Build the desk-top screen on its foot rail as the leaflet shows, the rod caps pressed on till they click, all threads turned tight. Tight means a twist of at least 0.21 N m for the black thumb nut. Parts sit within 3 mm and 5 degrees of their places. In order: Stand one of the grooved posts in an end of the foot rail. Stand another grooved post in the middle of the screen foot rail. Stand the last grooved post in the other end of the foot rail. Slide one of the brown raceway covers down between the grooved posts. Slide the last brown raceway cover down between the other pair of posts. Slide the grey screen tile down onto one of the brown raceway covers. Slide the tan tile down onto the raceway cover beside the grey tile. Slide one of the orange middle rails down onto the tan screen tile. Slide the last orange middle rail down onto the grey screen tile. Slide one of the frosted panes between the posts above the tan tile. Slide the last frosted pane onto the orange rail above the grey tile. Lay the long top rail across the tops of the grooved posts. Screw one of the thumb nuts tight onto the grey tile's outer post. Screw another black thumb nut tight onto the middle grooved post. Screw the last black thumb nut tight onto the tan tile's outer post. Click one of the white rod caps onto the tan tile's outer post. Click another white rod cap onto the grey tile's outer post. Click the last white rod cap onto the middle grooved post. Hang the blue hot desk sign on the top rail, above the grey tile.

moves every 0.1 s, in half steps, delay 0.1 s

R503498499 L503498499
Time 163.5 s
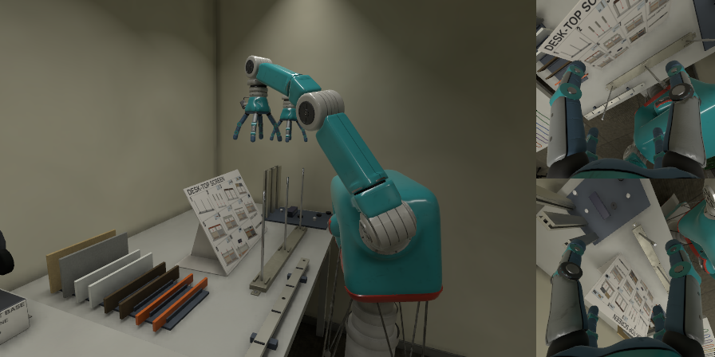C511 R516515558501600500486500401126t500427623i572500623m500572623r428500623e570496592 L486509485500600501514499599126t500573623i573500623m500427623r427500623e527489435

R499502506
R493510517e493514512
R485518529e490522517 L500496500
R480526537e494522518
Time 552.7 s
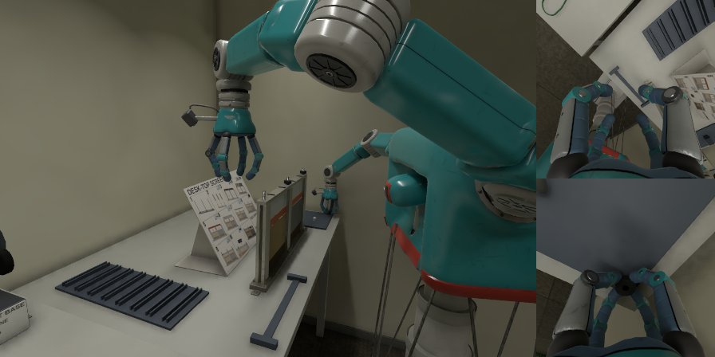C511 R577611608501600500554500584021t500483622i516500622m500517622r482500622e609517558 L478523392500600500404500527050t500532623i532500623m500468623r468500623e516474330

R500474500
R500456496
R497444489500496500500
R489434475500488500500t500510495m500487494r516500492
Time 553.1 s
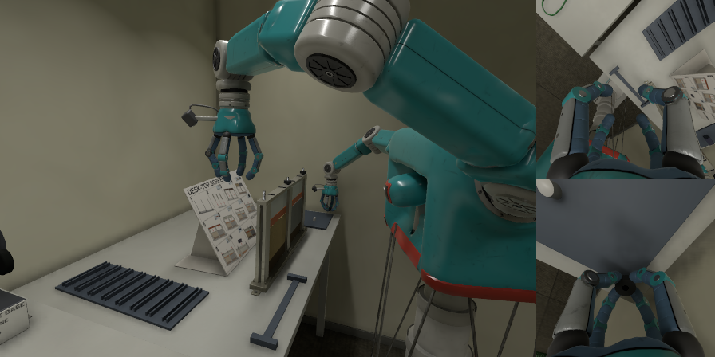C511 R577605607501600500554500584021t500483622i516500622m500517622r482500622e611513557 L478523392500600500404500527050t500532623i532500623m500468623r468500623e516474330

R477424452500478500500
R471418439500472500500t500509495i484500492m500488494r515500492
R468418432500470500500
R468420432500470500500
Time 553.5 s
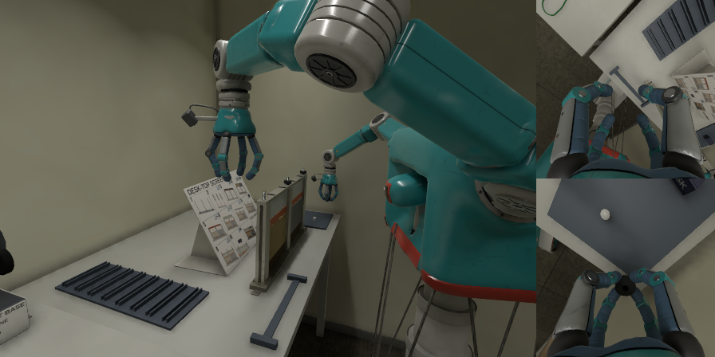C511 R571589597500600501539499592021t500483622i516500622m500518622r482500622e616498555 L478523391500600500404500527050t500532623i532500623m500468623r468500623e516474330

R468422432499470502500
R466422431497470501500t500513493i480500488m500483491r520500489
R466422431498470499500t500511495i482500490m500485493r518500491
R468422432500470500500t500511494m500485492
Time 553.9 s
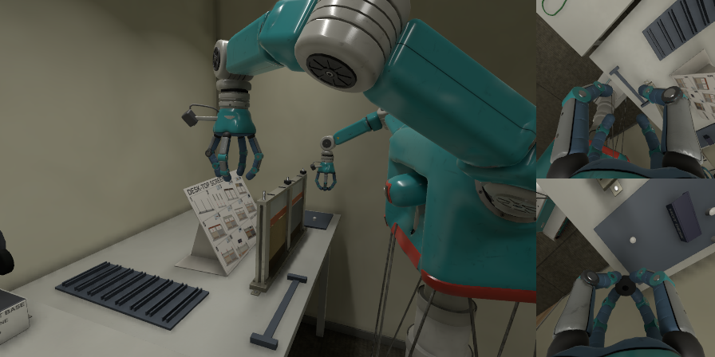C511 R564572581500600500516500599021t500483622i516500622m500517622r482500622e621487551 L478523391500600500404500527050t500532623i532500623m500468623r468500623e516474330

R468422432500470500500
R466422431500470500500
R465422430498468499500
R465430426498468499500
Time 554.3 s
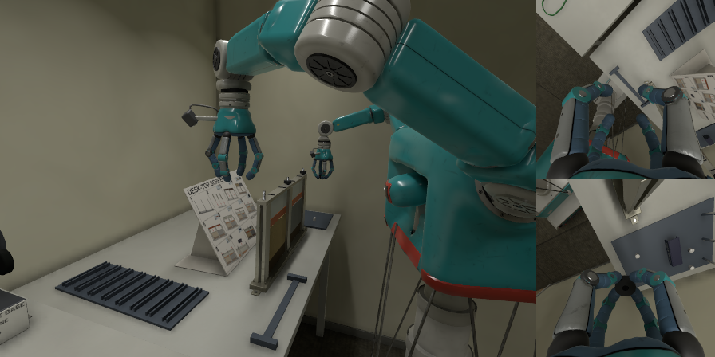C511 R556555566500600501493499600021t500483622i516500622m500517622r482500622e624482548 L478523391500600500404500527050t500532623i532500623m500468623r468500623e516474330

R462444422500466500500t500513493i479500487m500482490r521500488
R462458419500464500500t500512494i481500489m500484492r519500490
R460470418498464499500m500485493r518500491
R458480417498464499500
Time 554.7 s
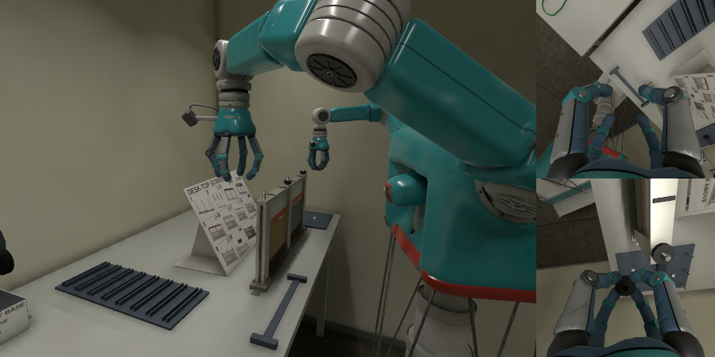C511 R547544549500600501467499594020t500483622i516500622m500517622r482500622e620485550 L478523391500600500404500527050t500532623i532500623m500468623r468500623e516474330

R458486417499462502500t500511494
R458490417499462502500
R459490416500464500500
R459490416500464500500e413540502
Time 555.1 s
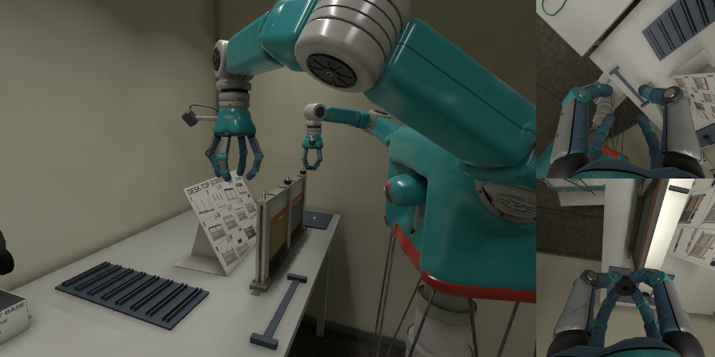C511 R536541528500600500439500579021t500483622i516500622m500517622r482500622e602498555 L478523391500600500404500527050t500532623i532500623m500468623r468500623e516474330

R458490417500464500500e411534494
R461490417500462500500
R460492418500462500500e408522478
R458492417498464499500e413500470
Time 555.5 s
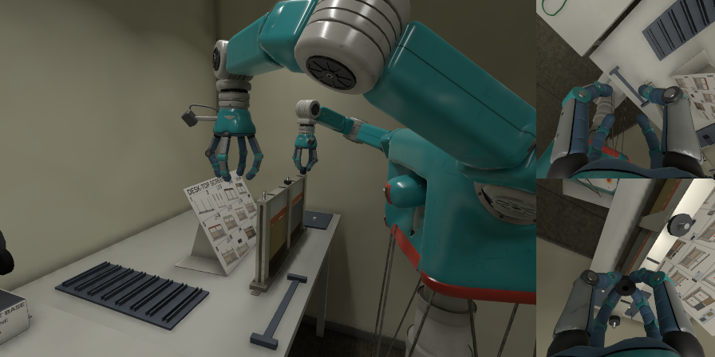C511 R528540512500600500421500561021t500483622i516500622m500517622r482500622e587504554 L478523391500600500404500527050t500532623i532500623m500468623r468500623e516474330

R459490416497464501500e421486465
R459490416499464502500e424482460
R461490417499464502500e425480454
R461492417500462500500e427488450
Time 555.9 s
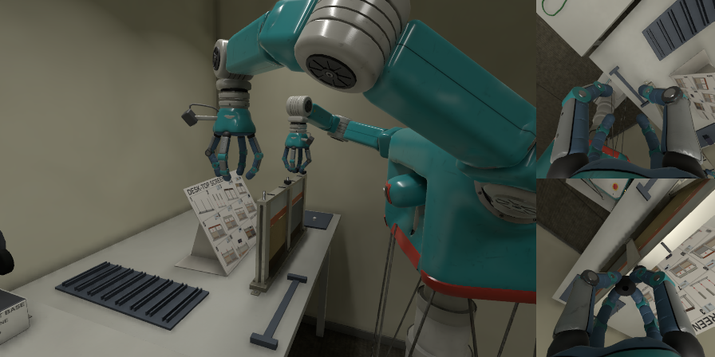C511 R519538494500600500407500537021t500483622i516500622m500517622r482500622e569502546 L478523392500600500404500527050t500532623i532500623m500468623r468500623e516474330

R459490416500462500500e430480442
R458490417500464500500e435484441
R460488418499464502500e437496437
R461490417499462502500e440498432
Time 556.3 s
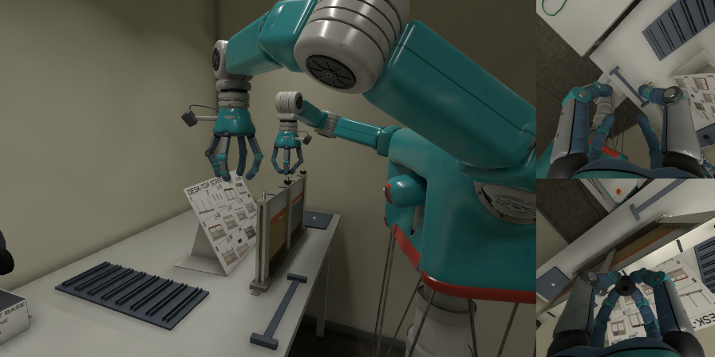C511 R509537475501600500400501509021t500483622i516500622m500517622r482500622e553498534 L478523391500600500404500527050t500532623i532500623m500468623r468500623e516474330

R461492417499462502500e449478428
R461490417499464502500e456472425
R463490418500464500500e459488424
R467492427500468500500
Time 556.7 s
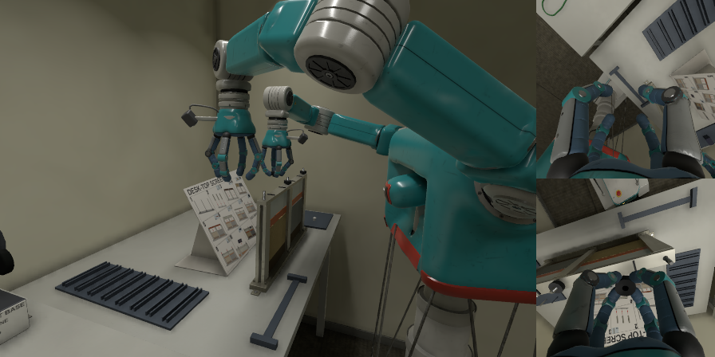C511 R500535457501600500402500481021t500483622i516500622m500517622r482500622e541495518 L478523391500600500404500527050t500532623i532500623m500468623r468500623e516474330

R474492443499474502500
R481492458499480502500
R486494469499486502500
R490496478502490501500
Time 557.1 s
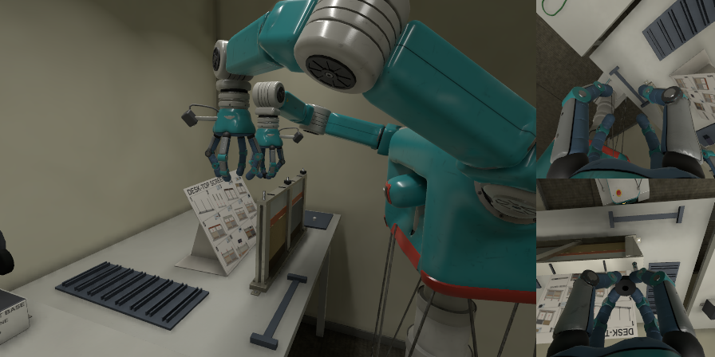C511 R494534445501600499407500463021t500483622i516500622m500517622r482500622e535494504 L478523391500600500404500527050t500532623i532500623m500468623r468500623e516474330

R494496483502492501500
R497496489
R500496496
hold
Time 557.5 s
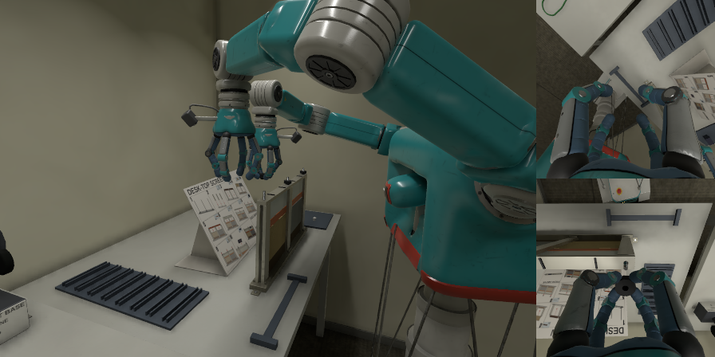C511 R492534442500600500409500458021t500483622i516500622m500517622r482500622e534494500 L478523391500600500404500527050t500532623i532500623m500468623r468500623e516474330

hold
hold
hold
Rm499485492r519500490
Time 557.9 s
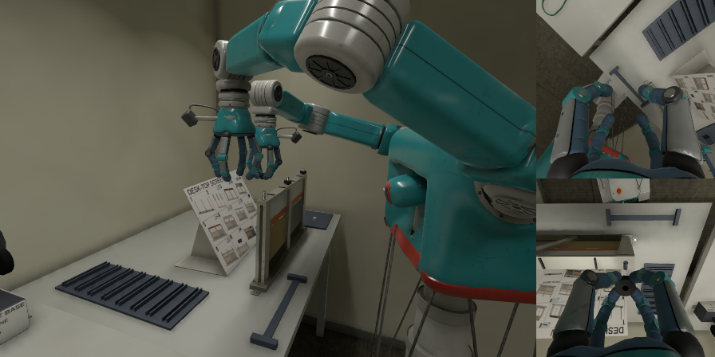C511 R492534442500600500409500458021t500483622i516500622m500517622r482500622e534494499 L478523391500600500404500527050t500532623i532500623m500468623r468500623e516474330

Rm499485492
Rm499485492
Rm499485493
R501498498m499485493
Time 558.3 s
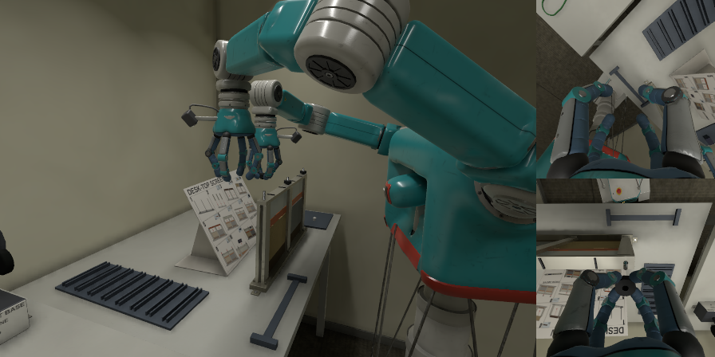C511 R492534442500600500409500458020t500483622i516500622m500517622r482500622e534494500 L478523391500600500404500527050t500532623i532500623m500468623r468500623e516474330

R503506499m499485493
R505516499m499485493
R505522499t500511495m499485493
R504522498m498485493
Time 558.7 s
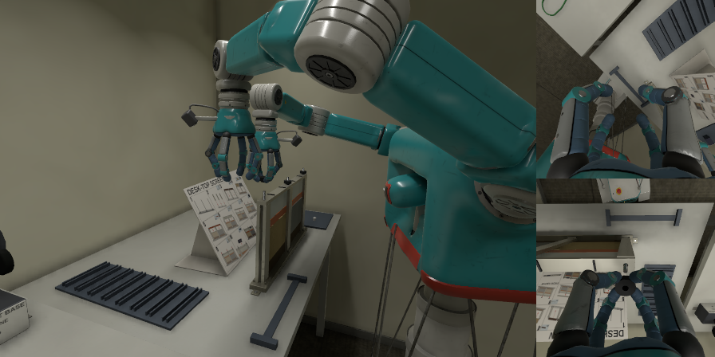C511 R493537442500600500409500458021t500483622i516500622m500517622r482500622e533495500 L478523391500600500404500527050t500532623i532500623m500468623r468500623e516474330

R504518498m498485493
R503512499m498486493
R503508499i482500490m498486493r518500491
R503504499t500510495m498487494
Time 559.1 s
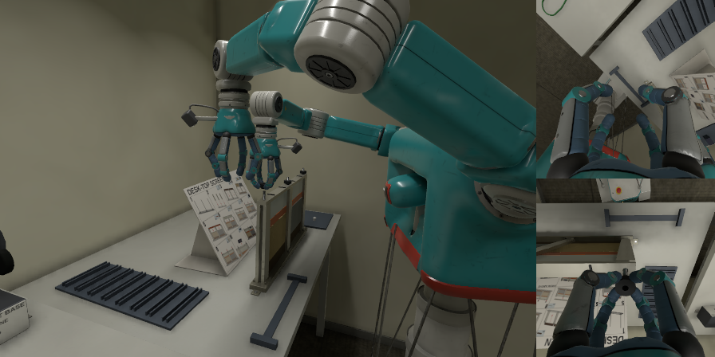C511 R493541441500600500409500459021t500483622i516500622m500517622r482500622e533497501 L478523391500600500404500527050t500532623i532500623m500468623r468500623e516474330

R503500499m498487494r517500491
Ri483500490m498487494
Ri483500491m498487494
Rm498488494
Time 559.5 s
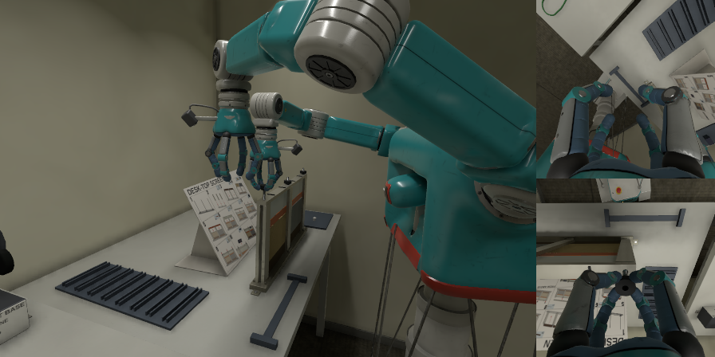C511 R493542441500600500409500458021t500483622i516500622m500517622r482500622e533498501 L478523391500600500404500527050t500532623i532500623m500468623r468500623e516474330

Rm498488494
R503500499m498488494
R504502500m498488494
R504506500m498488494
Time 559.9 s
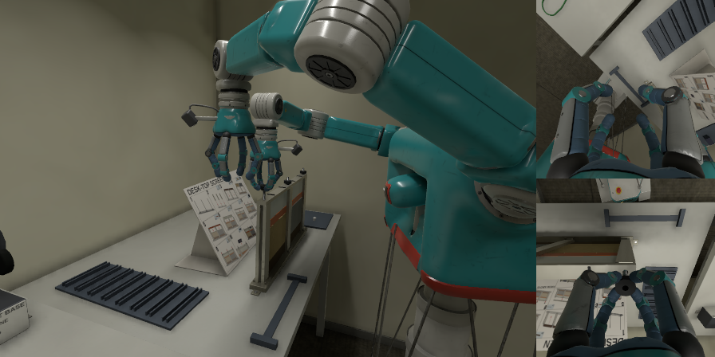C511 R493542441500600500409500458021t500483622i516500622m500518622r482500622e533498501 L478523391500600500404500527050t500532623i532500623m500468623r468500623e516474330

R502508501m498488494
R500508500m498488494
R501508498m498488494
R503510499m498488494
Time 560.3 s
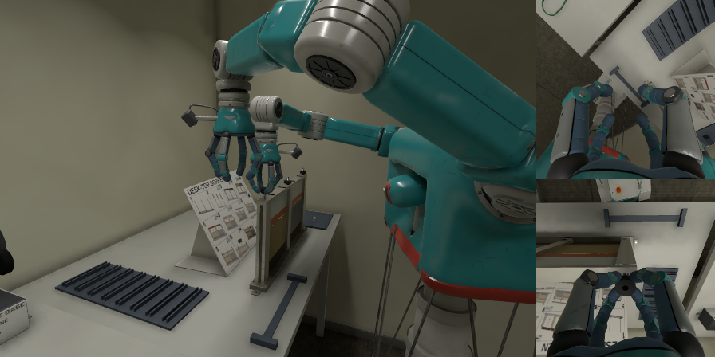C511 R493544441500600500409500458021t500483622i516500622m500518622r482500622e533499501 L478523391500600500404500527050t500532623i532500623m500468623r468500623e516474330

R503510499m498488494
R502508501m498488494
R503508499m498488494
R503508499m498488494
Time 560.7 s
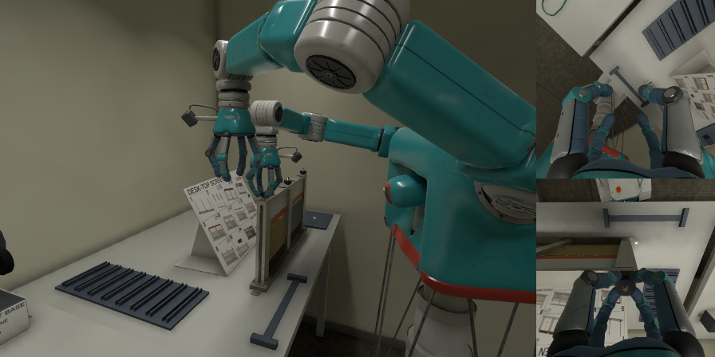C511 R493547441500600500409500458021t500483622i516500622m500518622r482500622e533501501 L478523391500600500404500527050t500532623i532500623m500468623r468500623e516474330

R503508499m498488494
R502510501t500511495i481500490m498486494r518500491
R500512500t500512494i479500488m498483492r521500489
R500496500t500515491i475500484m498479488r525500485
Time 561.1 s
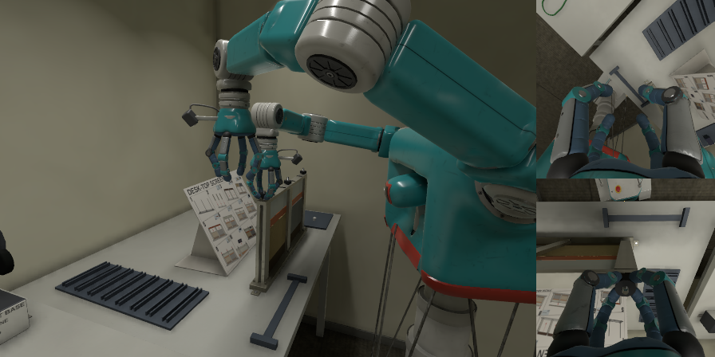C511 R494548441500600500409500458020t500484622i516500622m500518622r482500622e533501502 L478522391500600500404500527050t500532623i532500623m500468623r468500623e516474330

Rm498480488
Rm498479488
R503498499m498480489
Rm498480489
Rm498480489
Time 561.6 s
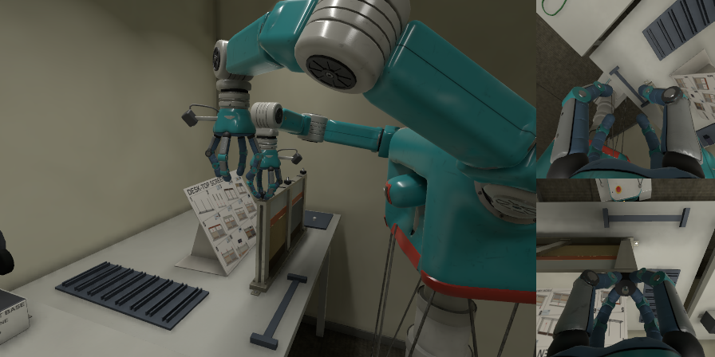C511 R494548441500600500409500458020t500484622i516500622m500517622r483500622e533501501 L478523391500600500404500527050t500532623i532500623m500468623r468500623e516474330

R503498499500518500500t500512494i480500488m498485492r519500489
R503498499500554500500t500511495i481500489m498486493r518500490
R502498501500584500500m498486493
R502498501499594502500t500513493i478500487m498483491r521500488
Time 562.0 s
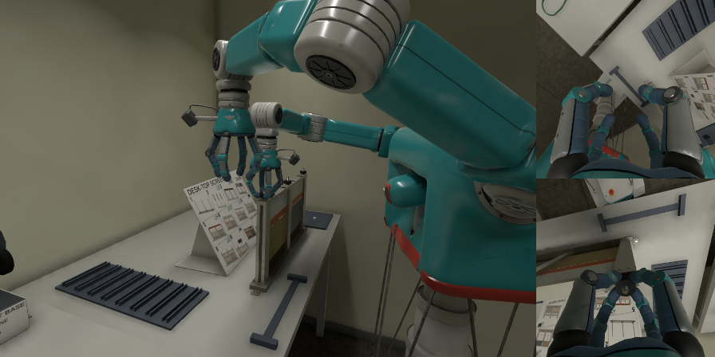C511 R494548441500600500401500485020t500484622i516500622m500518622r482500622e533501501 L478523391500600500404500527050t500532623i532500623m500468623r468500623e516474330

R502498501499594502500t500516491i475500483m498479488r525500485
R502498501500594500500i473500482m498478487r526500484
R502496501500594500500m498478487
R503498499499594502500m498478487
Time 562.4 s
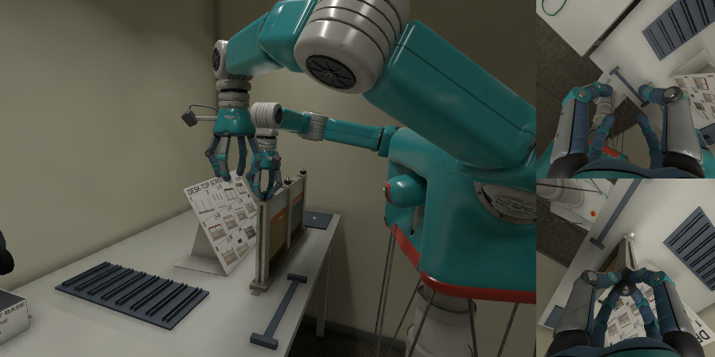C511 R493548441500600500415500553020t500484622i516500622m500517622r483500622e533500502 L478523391500600500404500527050t500532623i532500623m500468623r468500623e516474330

R503498499499596502500t500514492i477500485m498481490r522500487
R503498499500596500500t500512494i479500487m498484492r520500489
R503498499500594500500t500514492i476500485m498481490r523500487
R504498500499594502500t500516490i473500482m498478487r526500484
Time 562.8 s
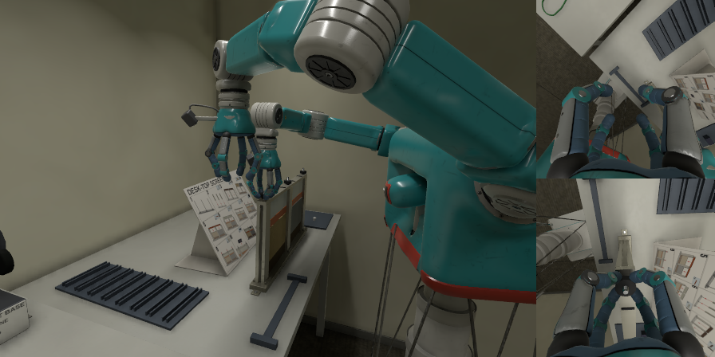C511 R493548441500600500472500596020t500484622i516500622m500518622r483500622e533499501 L478523391500600500404500527050t500532623i532500623m500468623r468500623e516474330

R504498500499594502500t500516491m498478487
R504498500500594500500m498478487
R504498500500594500500m498478488
R503498499500594500500m498478488
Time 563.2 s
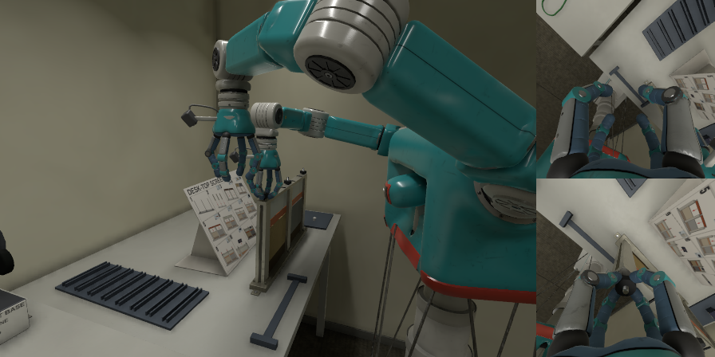C511 R493548442500600500550500587020t500484622i516500622m500517621r483500622e534497501 L478523391500600500404500527050t500532623i532500623m500468623r468500623e516474330

R504498498499594502500m498478488
R505498499499594502500m498478488
R504498498498594499500m498478488
R504498498498596499500m498479488
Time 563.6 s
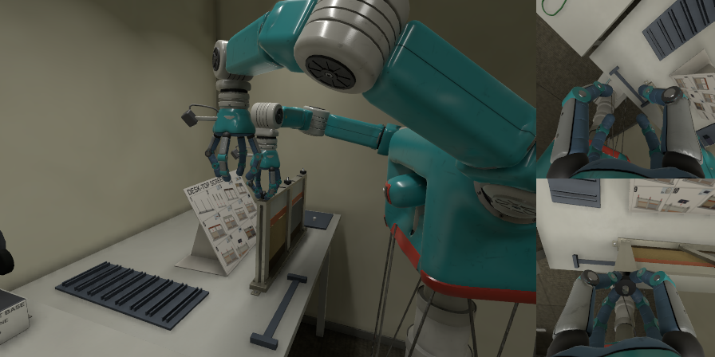C511 R493548442500600500591500541020t500484622i516500622m500517622r483500622e534495501 L478523392500600500404500527050t500532623i532500623m500468623r468500623e516474330

R504498498500596500500m498478487
R504498498500594500500m498478487
R504498498500594500500m498479487
R504498498500594500500m498479488
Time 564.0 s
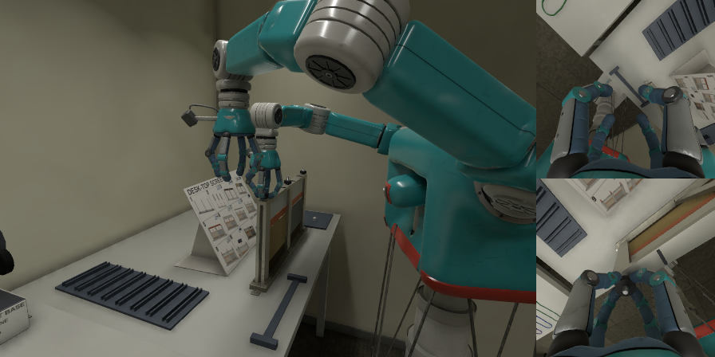C511 R493548442500600500596500471020t500484622i516500622m500517622r483500622e534494501 L478523392500600500404500527050t500532623i532500623m500468623r468500623e516474330

R504498498500594500500m498479488
R504498498499594502500m498479488
R502498497499594502500m498479488
R502498497500594500500m498479488
